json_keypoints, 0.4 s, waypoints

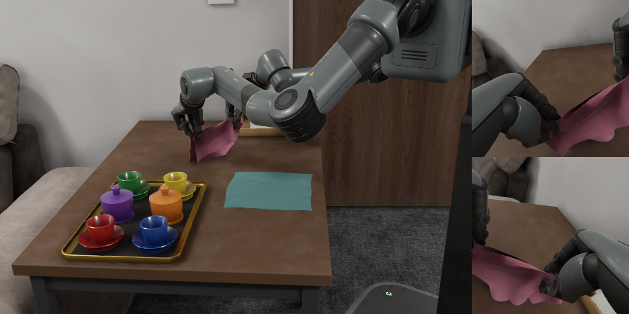R 574 126 86, 11 23 -97, 97 -25 5, 0, tips 16 37 125, 24 51 125, 6 48 125, -14 43 57. L 606 254 85, -1 -25 -97, -97 25 -5, 0, tips 15 -39 123, 24 -52 125, 6 -56 122, -14 -43 56. Base. Camera -338 1290 584, 57 -73 -38, -80 -60 -4
{"right": {"points": [560.7, 98.8, 202.0, 564.3, 128.5, 85.3, 583.7, 123.6, 86.4], "thumb": [16.3, 36.7, 124.7], "index": [23.8, 50.6, 125.0], "middle": [5.6, 48.1, 125.4], "ring": [-13.5, 42.6, 56.6]}, "left": {"points": [607.4, 283.2, 201.6, 596.8, 256.2, 84.7, 616.1, 251.2, 85.8], "thumb": [14.6, -39.1, 123.1], "index": [23.9, -52.3, 125.4], "middle": [5.6, -55.7, 122.2], "ring": [-13.5, -42.6, 56.3]}, "base": [0.0, 0.0, 0.000]}

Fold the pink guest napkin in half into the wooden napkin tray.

{"right": {"points": [559.7, 94.4, 224.6, 563.2, 124.3, 108.0, 582.8, 119.3, 109.1], "thumb": [19.3, 61.1, 115.1], "index": [22.8, 38.6, 120.3], "middle": [5.6, 37.3, 119.2], "ring": [-13.3, 42.1, 57.1]}, "left": {"points": [607.5, 283.7, 223.1, 596.8, 256.7, 106.3, 616.1, 251.8, 107.3], "thumb": [19.1, -60.2, 113.9], "index": [22.8, -35.6, 118.1], "middle": [5.6, -50.7, 119.7], "ring": [-13.4, -42.6, 56.2]}}
